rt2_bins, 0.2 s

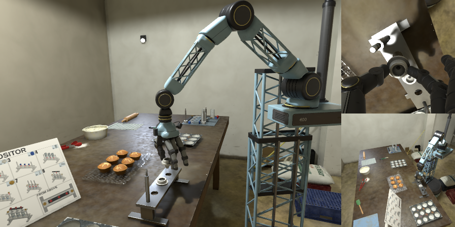R 156 -698 160, 1 0 -100, 82 57 1, 34, tips 0 -29 175, 30 96 176, 0 28 178, -30 95 176. Base. Camera 1124 -752 566, -98 8 -20, 9 100 -3

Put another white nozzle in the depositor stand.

0 126 130 118 128 128 128 224 128 128 128 128 128 128 128 128 128 128 128 128 128 128 128
